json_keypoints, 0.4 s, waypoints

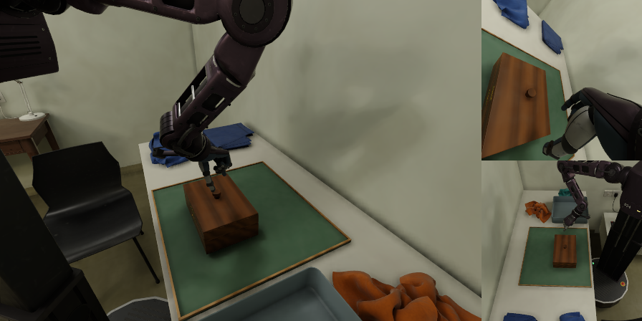R 209 -344 225, -2 -26 -97, 100 -9 0, 41, tips 12 3 104, 12 76 105, 5 36 62, -9 34 55, -18 33 50. Base. Camera -273 -538 573, 84 23 -49, 25 -97 -3
{"arm": {"points": [211.3, -312.8, 341.2, 178.5, -340.8, 225.2, 238.8, -346.4, 225.3], "thumb": [12.2, 2.7, 104.5], "index": [12.3, 75.6, 105.4], "middle": [5.4, 36.2, 62.4], "ring": [-8.5, 33.7, 55.3], "little": [-18.1, 33.2, 50.0]}, "base": [0.0, 0.0, 0.000]}

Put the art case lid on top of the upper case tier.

{"arm": {"points": [185.8, -326.6, 351.3, 152.9, -354.5, 235.3, 212.9, -360.1, 235.3], "thumb": [12.2, 2.8, 104.5], "index": [12.3, 75.8, 105.4], "middle": [5.4, 36.2, 62.5], "ring": [-8.6, 33.8, 54.8], "little": [-17.6, 33.4, 49.4]}, "base": [0.0, -0.2, 0.001]}
